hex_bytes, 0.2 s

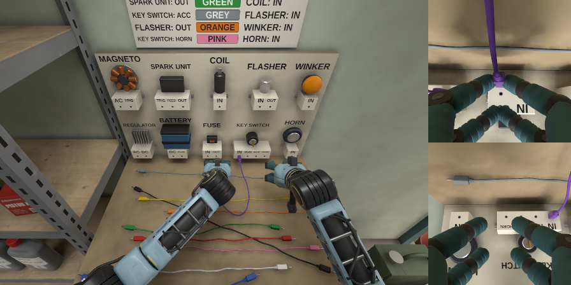R 203 483 426, 1 62 79, -100 0 1, 23, tips 18 -20 131, 19 20 131, -19 20 131, -19 -19 131. L 9 536 487, 1 56 83, -100 0 1, 5, tips 19 10 130, 19 -11 131, -19 -5 130, -19 4 130. Base. Head 0 41. Camera 1420, 0 66 75, 100 0 0

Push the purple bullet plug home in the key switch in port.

800800800800800800CA78008008008008008008008008008008008007D080B82183477484BFF17FF8358288007BF8418007BE841800842841800800800800800
